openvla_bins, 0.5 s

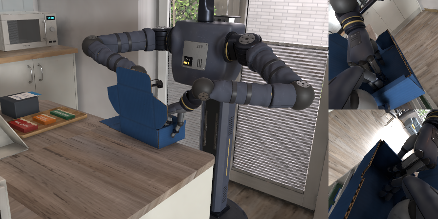R -58 80 1287, -16 97 16, 62 23 -75, 50, tips 17 16 125, 24 81 126, 7 80 125, -10 41 66, -22 39 60. L 23 82 1218, -14 93 34, 78 31 -54, 10, tips 11 -34 123, 22 -58 123, 8 -60 123, -10 -43 53, -22 -42 50. Base. Camera 1379, 2 -95 -32

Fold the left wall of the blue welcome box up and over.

130 52 131 128 128 128 147 124 126 127 128 128 127 128 128 128 128 128 128 128 128 128 127 81 115 126 128 127 82 130 140 130 129 122 129 128 121 129 128 130 132 128 129 132 128 128 128
